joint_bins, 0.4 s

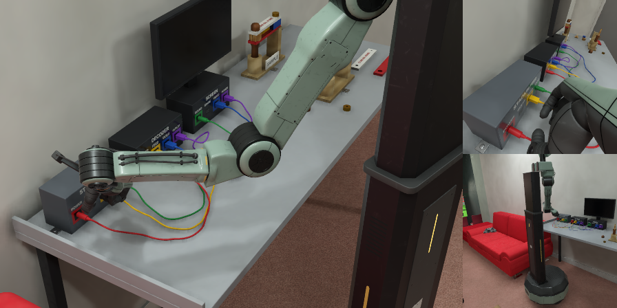R joints -63 26 74 -41 -107 134, 472 428 100, 37 19 -91, 32 -95 -7, 12, tips 22 35 129, 23 78 130, 8 52 89, -13 48 79. Torso joints 720. Base. Camera -642 1056 1073, 60 -58 -56, -70 -72 0

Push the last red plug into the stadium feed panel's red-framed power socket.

123 89 206 116 125 70 26 128 128 128 128 128 128 128 128 128 128 128 128 128 128 128 128
